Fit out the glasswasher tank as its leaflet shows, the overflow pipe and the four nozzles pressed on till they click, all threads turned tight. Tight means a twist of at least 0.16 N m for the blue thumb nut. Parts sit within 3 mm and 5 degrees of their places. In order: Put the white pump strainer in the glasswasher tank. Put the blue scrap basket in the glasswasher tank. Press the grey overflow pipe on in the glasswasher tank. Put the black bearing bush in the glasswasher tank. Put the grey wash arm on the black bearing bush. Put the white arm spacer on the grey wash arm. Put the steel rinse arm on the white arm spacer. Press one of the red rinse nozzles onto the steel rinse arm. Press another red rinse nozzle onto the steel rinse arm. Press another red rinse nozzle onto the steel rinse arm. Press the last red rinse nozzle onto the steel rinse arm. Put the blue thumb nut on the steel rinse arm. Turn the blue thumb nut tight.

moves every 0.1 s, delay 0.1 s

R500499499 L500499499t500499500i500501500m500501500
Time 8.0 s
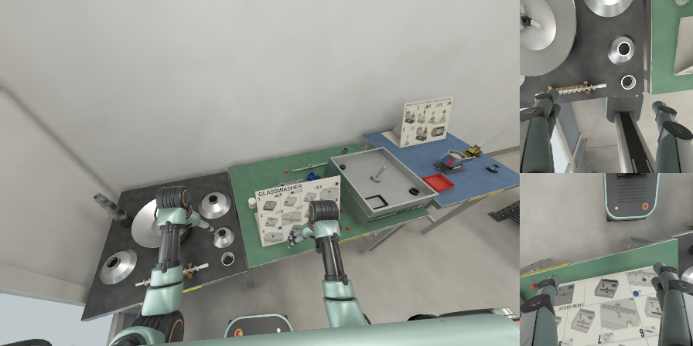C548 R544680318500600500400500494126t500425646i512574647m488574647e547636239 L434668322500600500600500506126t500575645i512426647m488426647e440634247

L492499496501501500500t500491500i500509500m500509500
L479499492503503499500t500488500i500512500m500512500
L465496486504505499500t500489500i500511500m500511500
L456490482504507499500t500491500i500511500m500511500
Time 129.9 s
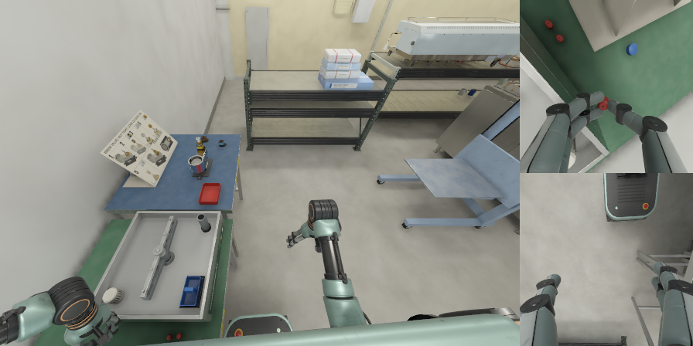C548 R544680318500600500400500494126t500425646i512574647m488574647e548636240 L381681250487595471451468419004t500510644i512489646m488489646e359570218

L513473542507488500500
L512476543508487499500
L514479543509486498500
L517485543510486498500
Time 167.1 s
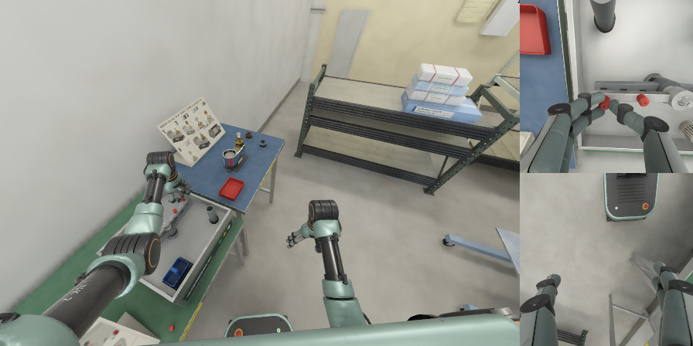C548 R544680318500600500400500494126t500425646i512574647m488574647e547636239 L409670364497600504458502409004t500511644i512490646m488491646e422613284

L501503498
L501503500
L501504500
L501502500
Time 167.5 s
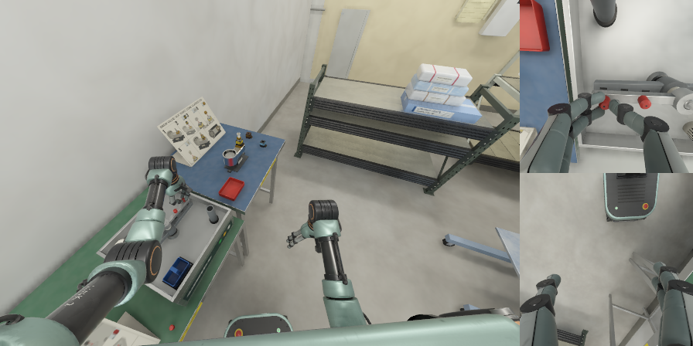C548 R544680318500600500400500494126t500425646i512574647m488574647e547636239 L408673364495600507458505409004t500511644i512490646m488491646e422616281

L501501500
L501500500
L501500501
L502500502t500488495i500512495
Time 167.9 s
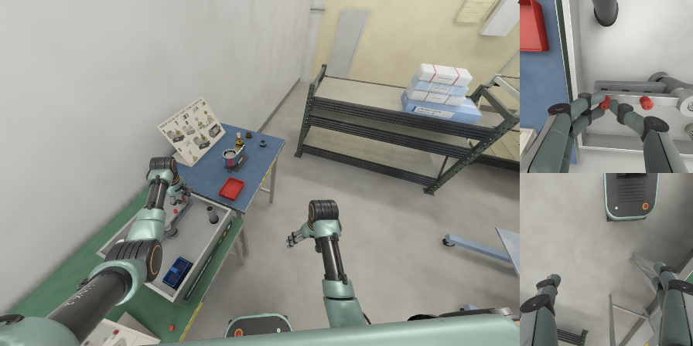C548 R544680318500600500400500494126t500425646i512574647m488574647e547636239 L409673365495600507458505409004t500511644i512490646m488491646e423616281

L502500502
L501501501
L501502500
L501505499
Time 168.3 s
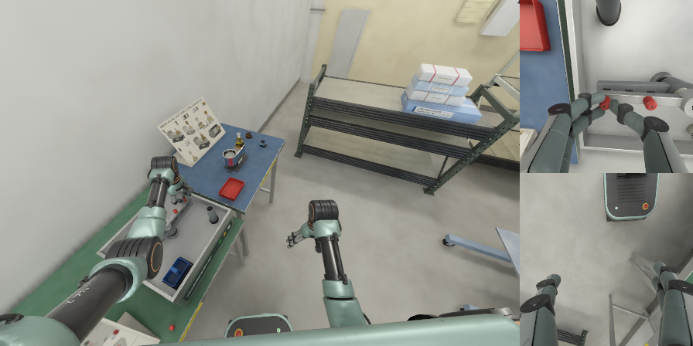C548 R544680318500600500400500494126t500425646i512574647m488574647e547636240 L409674366495600507458505409004t500512645i512490646m488491646e423615283

L501508499
L501511499
L501513499
L501513499
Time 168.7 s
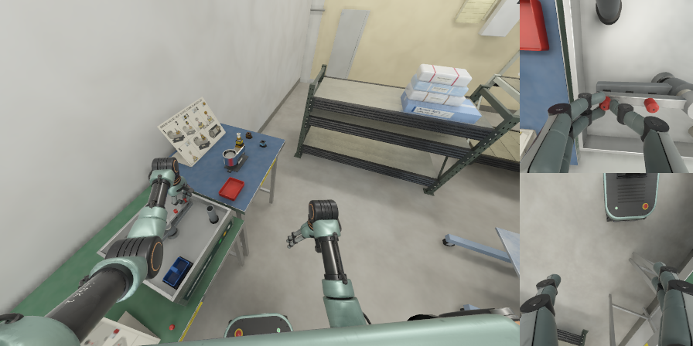C548 R544680318500600500400500494126t500425646i512574647m488574647e547636241 L409676367494600508458505409004t500512644i512490646m488491645e423615284

L501511499
Lt500485494i500512495m500511496
Lt500484493i500513495m500512495
L501505499
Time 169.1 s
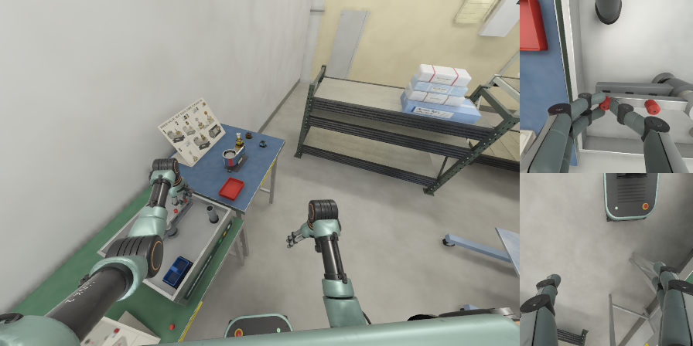C548 R544680319500600500400500494126t500425646i512574647m488574647e547636241 L408676367494600508458505409003t500511644i512490646m488491645e423615284

L501499499i500513494
L500493499
L500488498
L501489498
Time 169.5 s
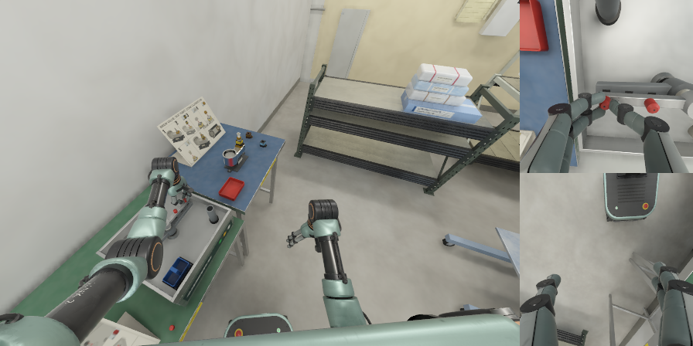C548 R544680318500600500400500494126t500425646i512574647m488574647e547636239 L409674365495600507458504409004t500512644i512490646m488492645e423615282

L501494497i500512495m500510496
Lt500485493
Li500511495
hold
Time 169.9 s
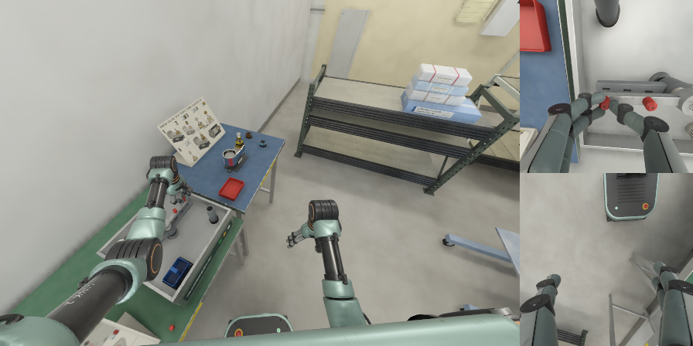C548 R544680318500600500400500494126t500425646i512574647m488574647e547636239 L409673365495600508458505409004t500512644i512490646m488491646e423616282

Lt500486494m500509496
Li500511496
hold
Li500510496
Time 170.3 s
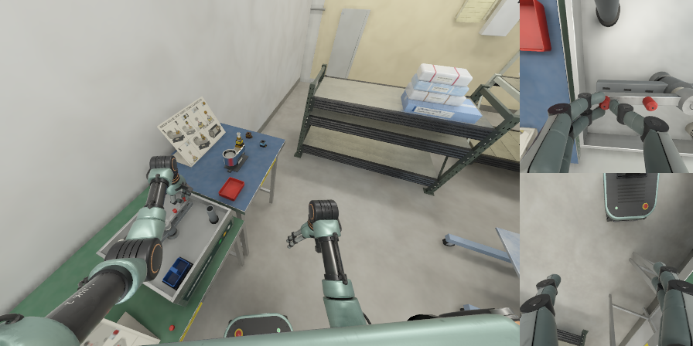C548 R544680318500600500400500494126t500425646i512574647m488574647e547636239 L409673365495600508458505409004t500512645i512490646m488491646e423616282

Lt500487494
hold
L500498498t500488495i500510496m500508497
hold
Li500509496
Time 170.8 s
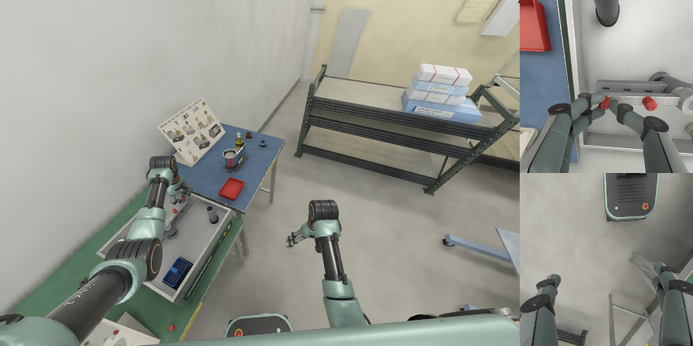C548 R544680318500600500400500494126t500425646i512574647m488574647e547636239 L409672365495600508458505409004t500511645i512490646m488491646e423616281

Lt500492497i500507498m500506498
L501501499t500498499i500502499m500502499
L501503498t500501500i500499500m500499500
Lt500502500i500498500m500498500
Lt500503500i500497500m500497500
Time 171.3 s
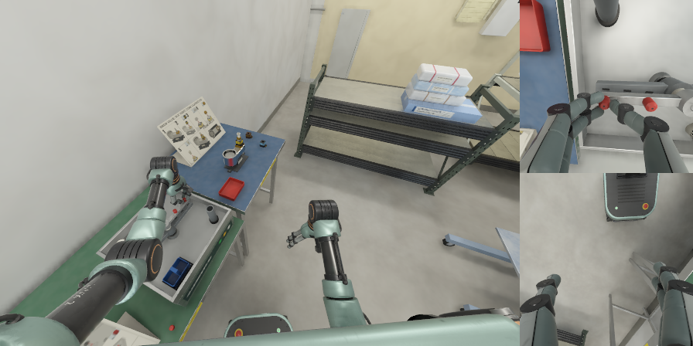C548 R544680318500600500400500494126t500425646i512574647m488574647e547636239 L409673365495600507458505409008t500513645i512488647m488489647e423616281

L501499499t500505500i500495500m500495500
Lt500509500i500489499m500489499
Li500489499m500488499
Li500493500m500492500
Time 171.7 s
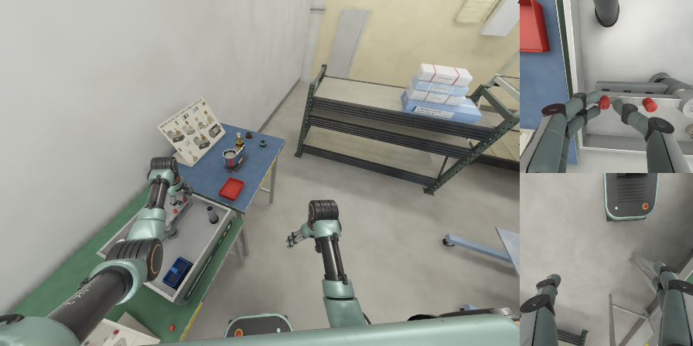C548 R544680318500600500400500494126t500425646i512574647m488574647e547636239 L409674365495600507458505409020t500519645i512481646m488482646e423616281

Li500498500m500497500
Lm500500501
Li500501500
Li500501500
L500496499t500504500i500497500m500497500
L500484498
L500473492500499500500t500504500
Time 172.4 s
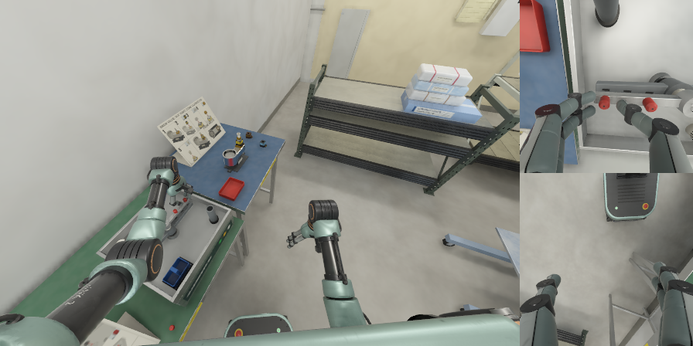C548 R544680318500600500400500494126t500425646i512574647m488574647e547636239 L409672365495600507458505409031t500524645i512476646m488476647e423616281

L500472475499498499500
L499479458498498498500
L498489448498498498500
L498499445498498499500
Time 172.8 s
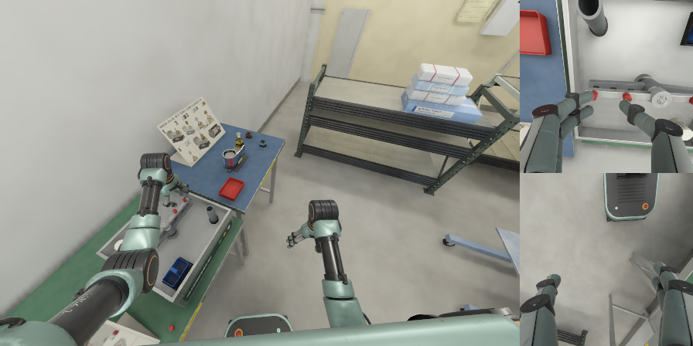C548 R544680317500600500400500494126t500425646i512574647m488574647e547636239 L409663355496600507460504408036t500527645i512474646m488474647e420621274

L499505445498499499500
L500507445497499499500
L500507447498498499500
L500509445498498500500
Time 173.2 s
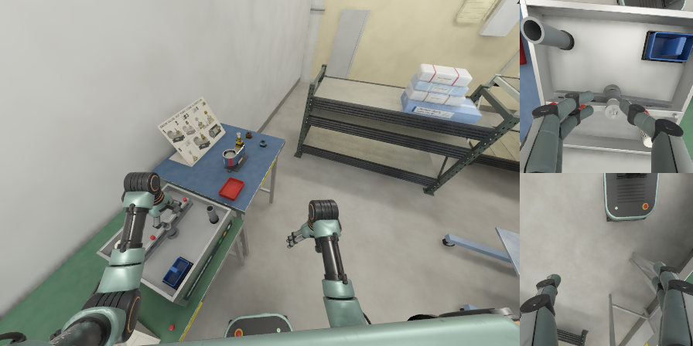C548 R544680318500600500400500494126t500425646i512574647m488574647e547636240 L409664329497600504462503407036t500527645i512474646m488474647e411630248

L500509446
L500509446498499500500
L501508446
L502509446499499500500
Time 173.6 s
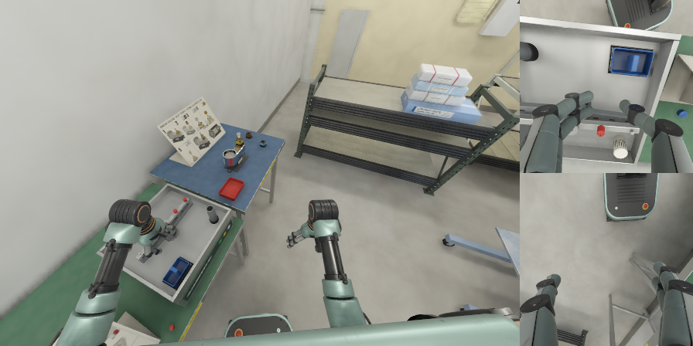C548 R544680318500600500400500494126t500425646i512574647m488574647e547636240 L408668306497600502464501407036t500527645i512474646m488474647e401628225

L502510445498498501500
L502510447
L502511449499499501500
L502513449498498500500
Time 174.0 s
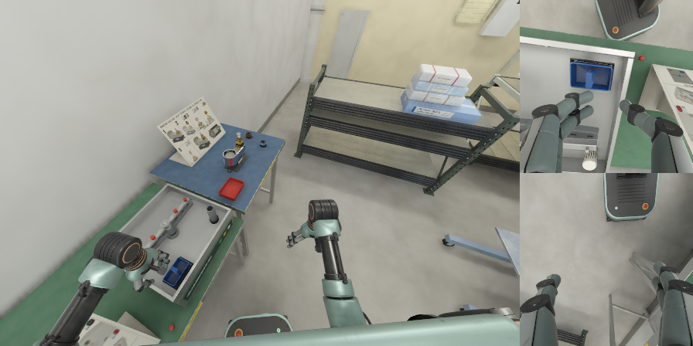C548 R544680318500600500400500494126t500425646i512574647m488574647e547636240 L409673283495600501466499406036t500527645i512474646m488474647e390616204

L502517449498498500500
L501522452499498500500
L502530458500498499500
L502538466500498498500
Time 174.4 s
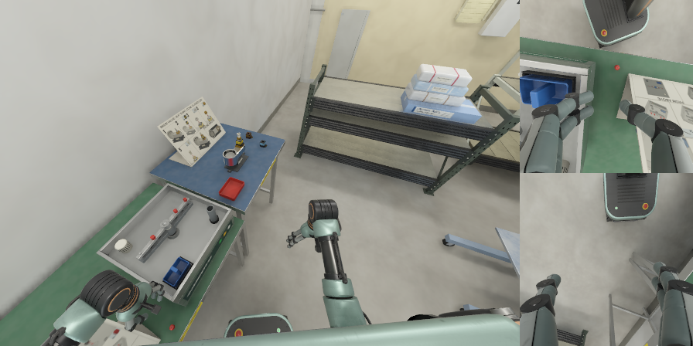C548 R544680318500600500400500494126t500425646i512574647m488574647e548636240 L409680264495600499468497405036t500527645i512474646m488474647e385604193

L504545474501497498500
L505547484501497498500
L506544493501497498500
L507538500
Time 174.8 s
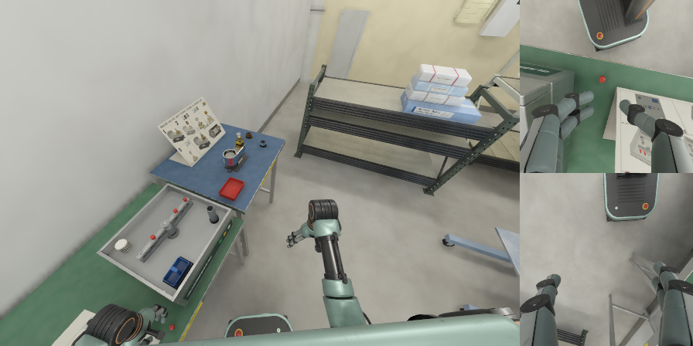C548 R544680318500600500400500494126t500425646i512574647m488574647e547636241 L410699253498600499472499404036t500527645i512474646m488474647e398608183

L507528503500499499500
L505518503500499500500
L503509501
hold
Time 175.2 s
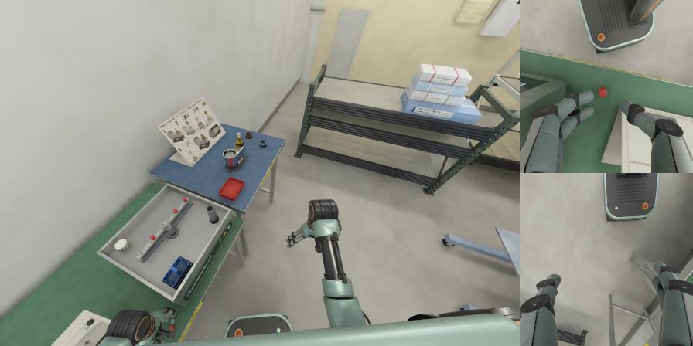C548 R544680318500600500400500494126t500425646i512574647m488574647e547636240 L413713253499600500474499403036t500527645i512474646m488474647e411617184

hold
hold
hold
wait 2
L500500500
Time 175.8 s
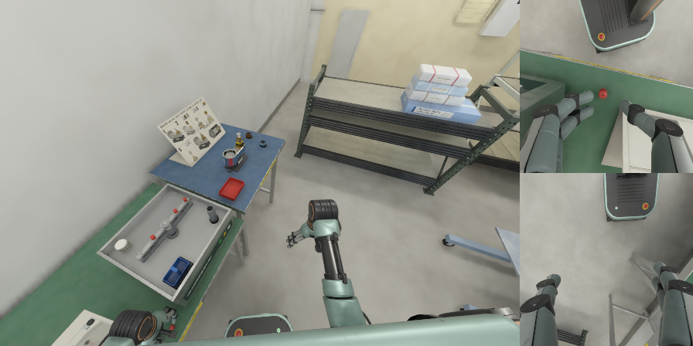C548 R544680318500600500400500494126t500425646i512574647m488574647e547636240 L413713254499600500474500403036t500527645i512474646m488474647e411617184

L500500501
hold
hold
L500501499m500501500
L500507500t500498500i500501500m500502500
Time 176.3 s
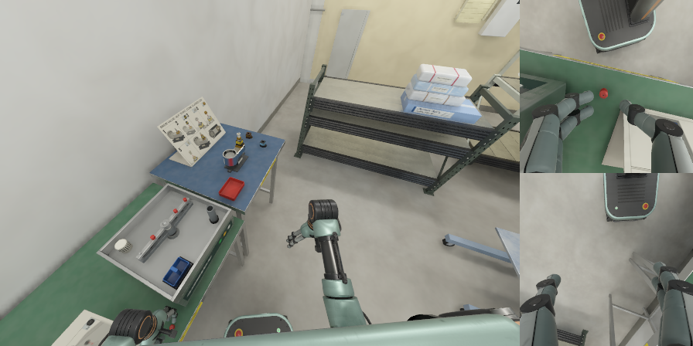C548 R544680318500600500400500494126t500425646i512574647m488574647e547636240 L413713254499600500474500403036t500527645i512474646m488474647e411617184

L500513500t500489497i500508498m500508498
L500517500t500499500i500501500m500501500
L500518501t500490497i500509498m500509498
L500514501t500502502i500500501m500499501
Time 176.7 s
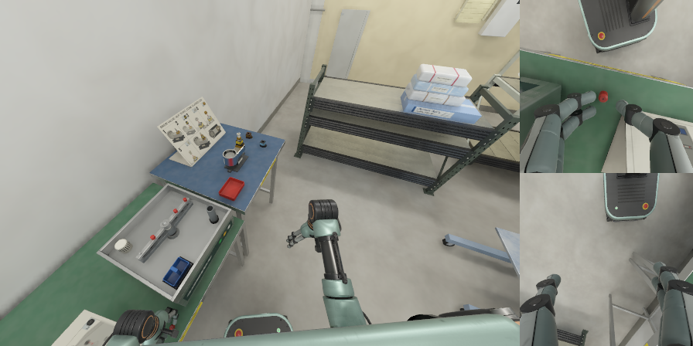C548 R544680318500600500400500494126t500425646i512574647m488574647e547636240 L413719254499600500474500403026t500521644i512478645m488479646e413619186

L500509499t500495499i500504499m500504499
L500504499t500504502i500498501m500497501
Li500498501
hold
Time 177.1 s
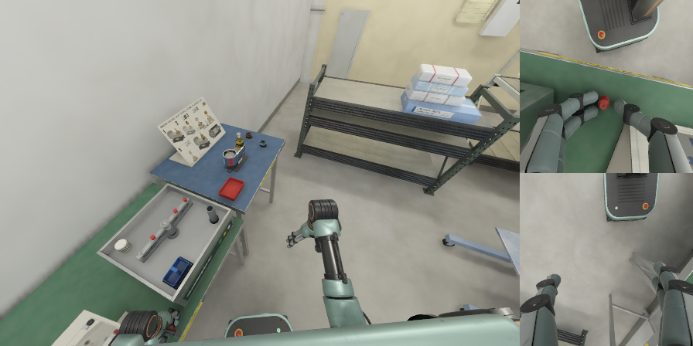C548 R544680318500600500400500494126t500425646i512574647m488574647e547636240 L412723254499600500474500403022t500519644i512480645m488481646e415621188

hold
Lt500495500i500504500m500504500
Lt500495500
Lt500495500i500505500
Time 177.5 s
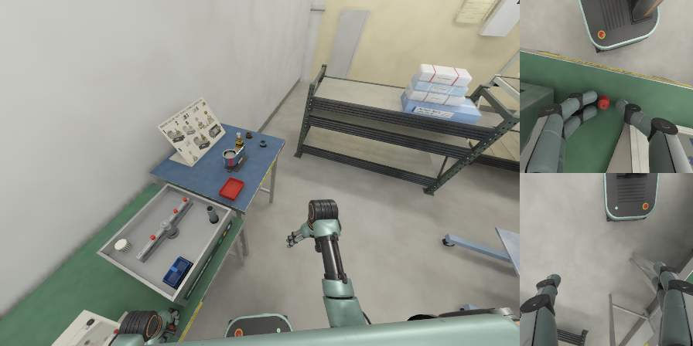C548 R544680318500600500400500494126t500425646i512574647m488574647e547636240 L412723254499600500474500403024t500521645i512480646m488480646e415621188

Lt500495500i500505500m500504500
Lt500495500i500505500m500504500
Lt500495500i500505500m500504500
Lt500495500i500505500m500504500
